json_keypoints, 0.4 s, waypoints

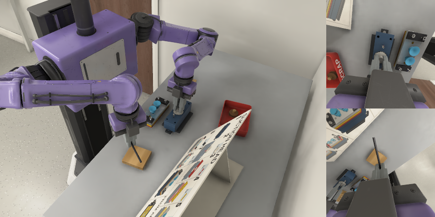R 420 -156 146, -1 0 -100, -37 -93 0, 4. L 395 117 68, 2 -12 -99, -98 -20 0, 13. Base. Camera 819 -470 808, -45 53 -72, 75 66 1
{"right": {"points": [420.6, -156.1, 266.4, 424.2, -144.7, 146.3, 415.2, -167.5, 146.4]}, "left": {"points": [392.4, 130.9, 187.6, 379.3, 113.5, 68.5, 411.3, 119.9, 68.5]}, "base": [0.0, 0.0, 0.000]}

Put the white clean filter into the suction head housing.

{"right": {"points": [420.7, -155.8, 266.3, 423.3, -146.8, 146.2, 415.9, -165.5, 146.4]}, "left": {"points": [391.7, 130.5, 183.6, 372.4, 111.9, 64.4, 417.1, 120.8, 64.5]}, "base": [0.1, 0.0, 0.000]}
